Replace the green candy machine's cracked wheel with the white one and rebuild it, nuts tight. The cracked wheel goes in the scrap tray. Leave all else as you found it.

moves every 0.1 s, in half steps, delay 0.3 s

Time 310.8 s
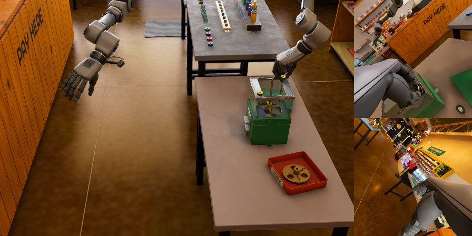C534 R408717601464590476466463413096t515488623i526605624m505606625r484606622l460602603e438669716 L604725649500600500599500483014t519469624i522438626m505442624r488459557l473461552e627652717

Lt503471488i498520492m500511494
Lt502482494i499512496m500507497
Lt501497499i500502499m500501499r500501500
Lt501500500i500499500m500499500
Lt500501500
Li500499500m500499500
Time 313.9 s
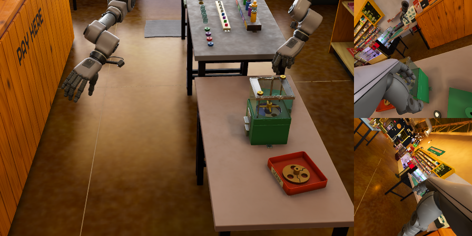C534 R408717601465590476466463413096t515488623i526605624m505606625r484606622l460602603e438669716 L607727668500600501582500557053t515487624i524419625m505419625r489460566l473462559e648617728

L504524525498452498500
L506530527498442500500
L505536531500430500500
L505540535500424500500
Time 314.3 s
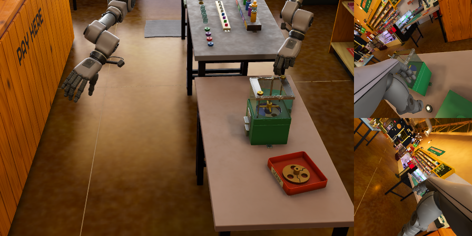C534 R408717601465590476466463413096t515488623i526605624m505606625r484606622l460602603e438669716 L608731674499600500558500581053t515487624i524419625m505419625r489460566l473462559e643627747

L505542535498420498500
L505544535498418498500
L505546533498416500500
L506546529498420500500
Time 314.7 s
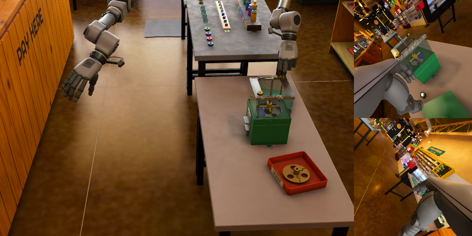C534 R408717601465590476466463413096t515488623i526605624m505606625r484606622l460602603e438669716 L609739681499600501509499600053t515487624i524419625m505419625r489460566l473462559e628642767

L505550531500418500500
L505556531500418500500
L504560529500420498500
L505564523500424498500
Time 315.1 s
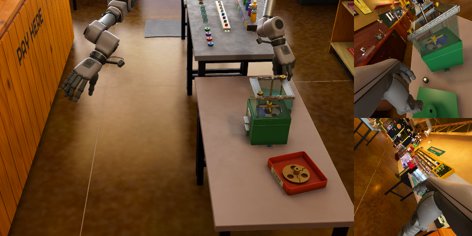C534 R408717601465590476466463413096t515488623i526605624m505606625r484606622l460602603e438669716 L610749688500600500450500586053t515487624i524419625m505419625r489460566l473462559e608654776

L503568519500432500500
L502556510502450500500
L501536504502472500500
L502516502500488500500
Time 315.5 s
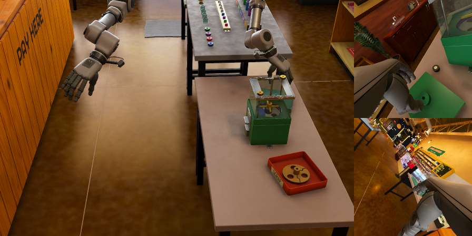C534 R408717601464590476466463413096t515488623i526605624m505606625r484606622l460602603e438669716 L611763694500600499410500543053t515487624i524419625m505419625r489460566l473462559e591666773

L502506502
hold
hold
hold
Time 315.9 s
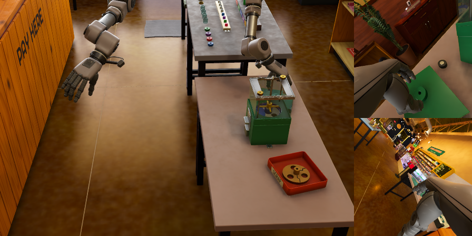C534 R408717601465590476466463413096t515488623i526605624m505606625r484606622l460602603e438669716 L611770695500600499403500525053t515487624i524419625m505419625r489460566l473462559e585671766

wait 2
L500510500
L500524500502498500500
L500532500502498498500
L500532500t500497500i500502500m500502500
L500526500t500494500i500505500m500505500
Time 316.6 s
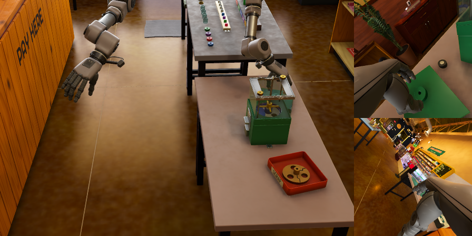C534 R408717601465590476466463413096t515488623i526605624m505606625r484606622l460602603e438669716 L611771695500600499403500526053t515487624i524419625m505419625r489460566l473462559e585672765

L500518500t500491500i499508500m500508500
L500510500t500489500i499510500m500510500
Lt500498500i500501500m500504500
Lt501491499i500505499m500504499r500500499
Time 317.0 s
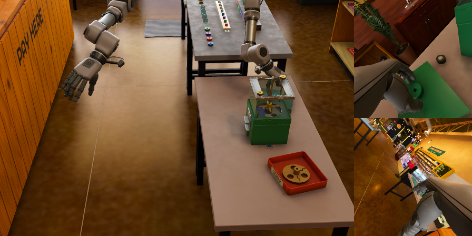C534 R408717601464590476466463413096t515488623i526605624m505606625r484606622l460602603e438669716 L611777695501600500403500525049t515484624i523421626m505421625r489460566l473462559e583674761

L500500500t502477493i499511497m500510496r500500497l500500498
Lt504463485i498520495m500518493
Lt504463483i498520494m500519492r500500497l500500497
Lt505462483i498523493m500523491r500500497
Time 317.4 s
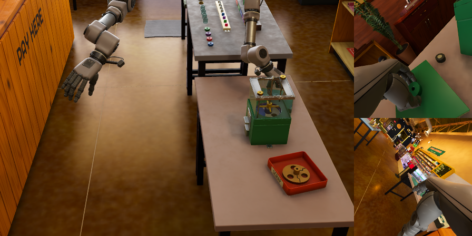C534 R408717601465590476466463413096t515488623i526605624m505606625r484606622l460602603e438669716 L611779695501600500403500525034t515477624i523428625m505428625r489460566l473462559e583674760

Lt505462483l500500498
Lt505463483i498522493m500522491r500500497l500500498
Lt504467486i499518494m500518493l500500498
Lt504473490i499514496m500515495r500499497l500499498
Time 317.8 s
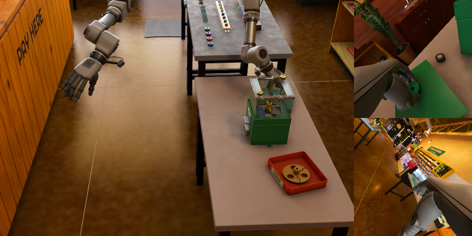C534 R408717601465590476466463413096t515488623i526605624m505606625r484606622l460602603e438669716 L611779695501600500403501525028t514473624i522431625m505429625r489460561l473462556e583674760

Lt503477493i499512497m500513496l500499498
L500496500t503481495i499510498m500511497r500499498l500499498
L500486500t503483495i499509498r500499499
L500468498500502500500t502484496i499508498m500510497r500499499l500499499
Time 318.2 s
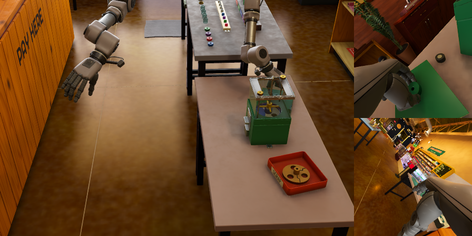C534 R408717601465590476466463413096t515488623i526605624m505606625r484606622l460602603e438669716 L611779695500600500403500525028t514474624i522431625m505430625r489460558l473462553e583674760

L500440498500516500500t502483495r500498499
L499414496500532500500t502476493i499512497m500512496l500499499
L495400495500548500500t502474491i499513496m500514495
L489396490500558500500t503472490i499514496m500515494
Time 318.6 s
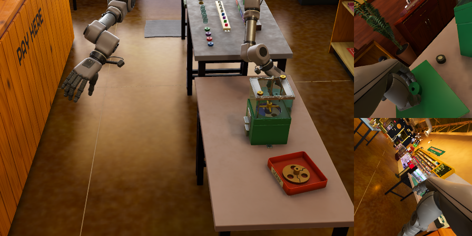C534 R408717601465590476466463413096t515488623i526605624m505606625r484606622l460602603e438669716 L611776695500600500403500525029t515475624i522431625m505430625r488458556l472461551e583673762

L484394485500568500500
L481396479500572502500
L474396474500574502500
L468400469500572500500
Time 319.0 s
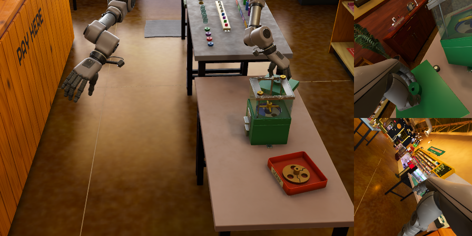C534 R408717601465590476466463413096t515488623i526605624m505606625r484606622l460602603e438669716 L610755694501600501417500556029t514474624i522431625m505430625r488457556l472460550e593663776

L463408462500566500500t503474492i499513497m500514495
L460412455498560502500t503475492i499512497m500513495
L458414447498548502500t503476492
L457420441500534500500t503478493i499511497m500512496
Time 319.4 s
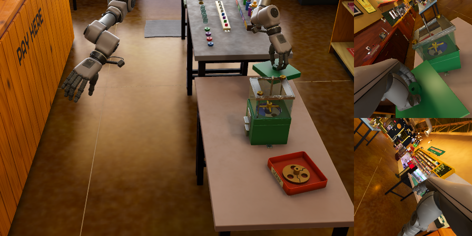C534 R408717601465590476466463413096t515488623i526605624m505606625r484606622l460602603e438669716 L604733689501600501458500591029t515474624i522431625m505430625r488457556l472460550e611648782

L458432433502516500500t503479494i499510497m500511496
L461438423t502480494
L467446414
L474454405t502479494
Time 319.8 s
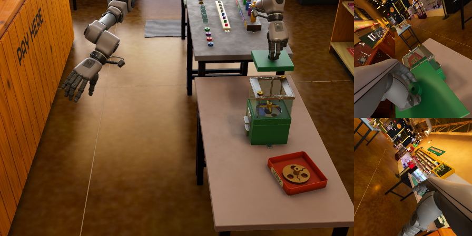C534 R408717601465590476466463413096t515488623i526605624m505606625r484606622l460602603e438669716 L595715678501600500493500600029t515474624i522431625m505430625r488457556l472460550e628638771

L485466399498500500500t503476492i499512497m500513495
L498478394t503474491i499513497m500514495
L508492398t503473491
L512506407
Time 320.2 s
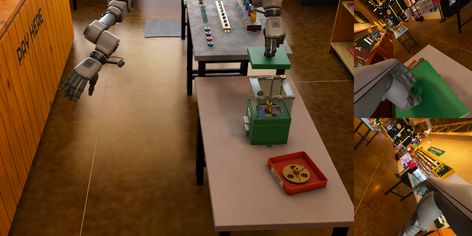C534 R408717601464590476466463413096t515488623i526605624m505606625r484606622l460602603e438669716 L588704660500600501495499600029t515475624i522431625m505430625r488457556l472460550e623652758

L510522435i499511497
L507534465t502475492i499510497
L504538488t502477493m500513495
L502530498t502478493i499509497
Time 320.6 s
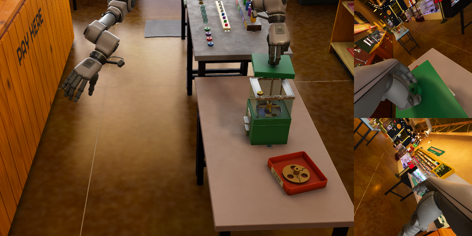C534 R408717601464590476466463413096t515488623i526605624m505606625r484606622l460602603e438669716 L589702638500600501495500600028t515474624i522432625m505430625r488457556l472460550e615664739

L500514500t502479494m500512496
L502504500i500508498
Lt502478493i499509498m500513495
hold
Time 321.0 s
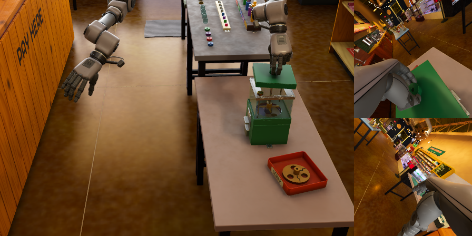C534 R408717601464590476466463413096t515488623i526605624m505606625r484606622l460602603e438669716 L589709634500600500495500600028t515474624i522432625m505430625r488457556l472460550e608669737

hold
L496500499501490496500t502477493
L492502501502482490500
L492508501501486492500
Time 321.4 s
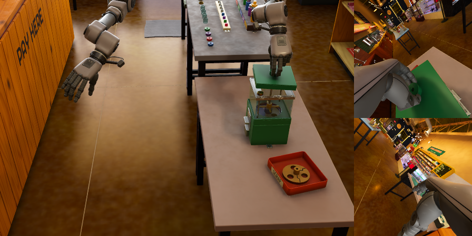C534 R408717601465590476466463413096t515488623i526605624m505606625r484606622l460602603e438669716 L590710634501600500495500600028t515474624i522432625m505430625r488457556l472460550e608669737

L496514501501494496500
L502512500
L500510500
hold
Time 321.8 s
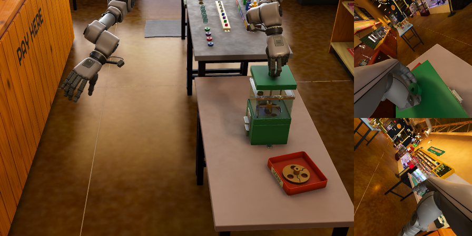C534 R408717601464590476466463413096t515488623i526605624m505606625r484606622l460602603e438669716 L588711634505600501486500599028t515474624i522432625m505430625r488457556l472460550e599673737

L500500500
hold
hold
hold
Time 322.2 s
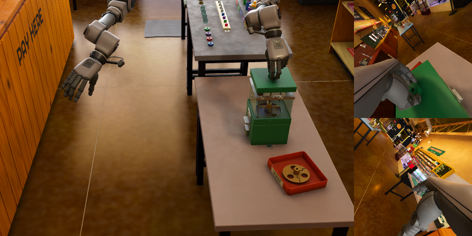C534 R408717601465590476466463413096t515488623i526605624m505606625r484606622l460602603e438669716 L589714634505600501486500599028t515474624i522432625m505430625r488457556l472460550e597674738

L500502500
L502508500498500500500
L502516500
L500518500
L500516498
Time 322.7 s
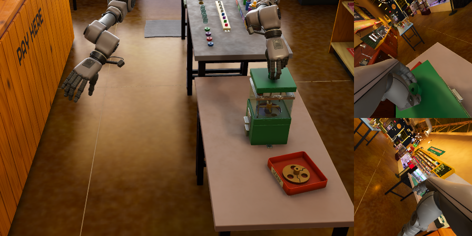C534 R408717601465590476466463413096t515488623i526605624m505606625r484606622l460602603e438669716 L589714634505600501486500599028t515474624i522432625m505430625r488457556l472460550e597674738

L500512498
L500508500
hold
hold
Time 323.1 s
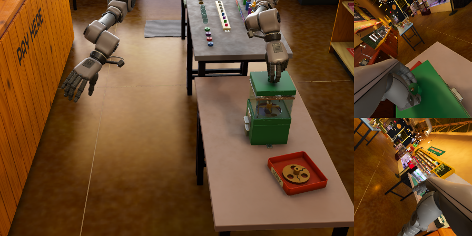C534 R408717601464590476466463413096t515488623i526605624m505606625r484606622l460602603e438669716 L589718634506600500486501599028t515474624i522432625m505430625r488457556l472460550e596675739

hold
Lt501478493
hold
hold
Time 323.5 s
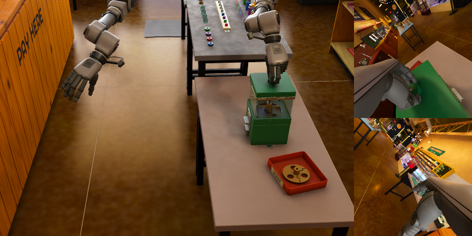C534 R408717601465590476466463413096t515488623i526605624m505606625r484606622l460602603e438669716 L589719634506600500486501599028t515474624i522432625m505430625r488457556l472460550e595675739

hold
hold
Lt501488497i500505499m500507498
Lt501500500i500501500m500501500
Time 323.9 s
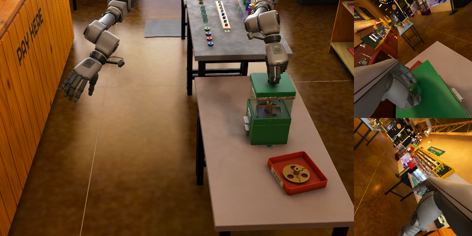C534 R408717601465590476466463413096t515488623i526605624m505606625r484606622l460602603e438669716 L589719634506600500486501599030t515475624i522432625m505429626r488457556l472460550e595675739

Lt500501500i500499500m500499500
L500498500
Lt499500500i500499500m500499500
Li500499500m500499500
Lt500505500i500495500m500495500
Lt500510500i501492500m500493500r500502504l500501504
Lt501511500i501490500m500492499r500501505l501502506
Lt500507500r500501505l501502506
Lm500498500r500501505l500501504
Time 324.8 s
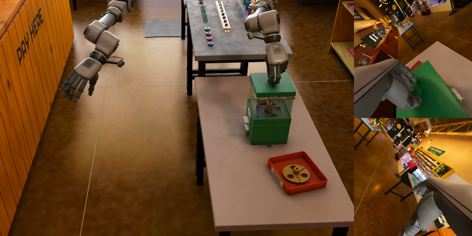C534 R408717601465590476466463413096t515488623i526605624m505606625r484606622l460602603e438669716 L589719634506600500486501599035t514478624i523429625m505426626r488457556l472460550e595675739

L500498500r500501505l500500503
L500488500r500501504l500500502
L500474500
L504454503500496502500t500499500
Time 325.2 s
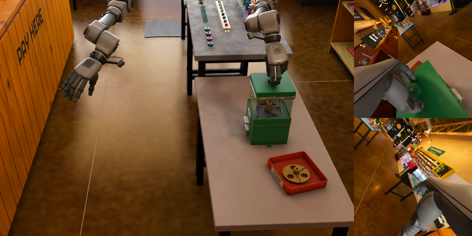C534 R408717601465590476466463413096t515488623i526605624m505606625r484606622l460602603e438669716 L589719634506600500486501599054t515488624i524419625m505418625r488459562l473462557e595675739

L509436507500492502500i500501500m500501500
L525438524500482500500t500495500i500505500m500505500
L542452543502470502500t500495500m500505500
L549474552502464502500t500495500i500505500m500505500
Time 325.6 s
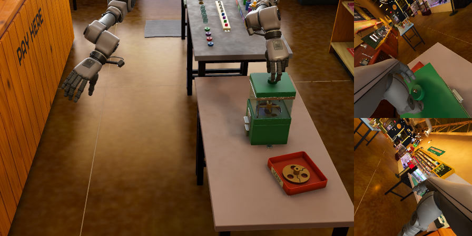C534 R408717601465590476466463413096t515488623i526605624m505606625r484606622l460602603e438669716 L589713634505600500485501599054t515488624i524419625m505419626r489460566l473462559e598674738

L549492550500462502500t500496500i500504500m500505500
L542512545500462502500t500496500m500503500
L540524543500462502500t501493499i500504500m500504499
L537536538500462500500t500501500i500501500m500501500
